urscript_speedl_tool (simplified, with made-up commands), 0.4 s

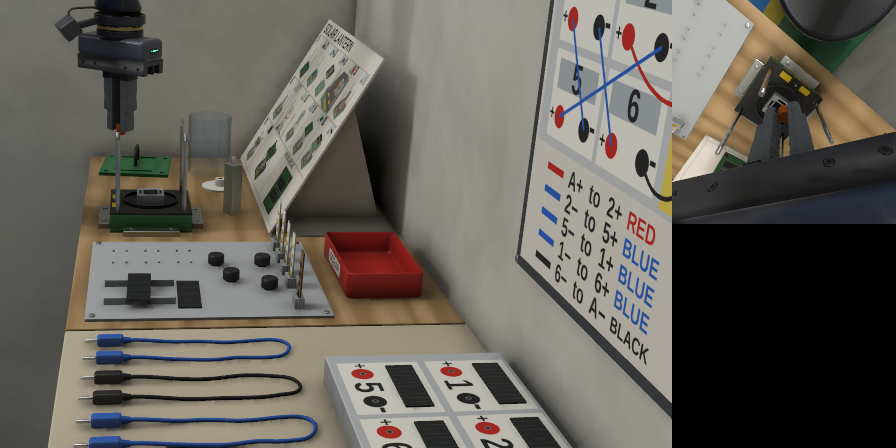R -284 330 1392, 1 100 -1, -91 1 41, 12. Base. Camera 1283, 2 31 95, 100 -7 0

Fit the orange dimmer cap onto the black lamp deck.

speedl(in_tool([-0.018, 0.030, 0.174, 0.01, -0.01, 0.07]), a=5)
rq_move(255)
set_base([0.000, 0.000, 0.000])
